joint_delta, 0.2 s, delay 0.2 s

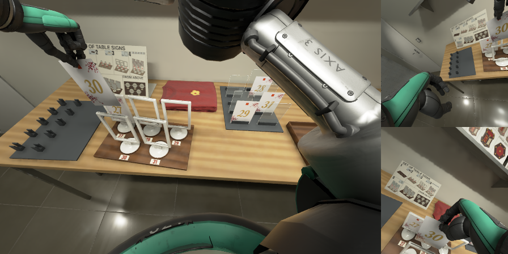R joints 116 -16 -94 61 -114 99 -79, 513 158 400, 22 -3 -97, 86 -47 21, 0, tips 15 42 123, 23 50 126, 7 51 124, -10 43 56, -22 42 51. L joints 109 116 -57 123 98 -100 19, 243 473 452, -2 0 -100, -98 -21 2, 22, tips 15 -28 124, 24 -65 125, 6 -65 125, -10 -40 66, -21 -39 60. Torso joints 356. Base. Head -17 48. Camera 89 -22 560, 62 -19 -76, -29 -96 1

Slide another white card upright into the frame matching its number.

R484523491558494497547501t506541474i493475486m498480486r500499501l501499501 L500500500500500500500501t500500500i500500500m500500500r500499499l500500500 B500500500
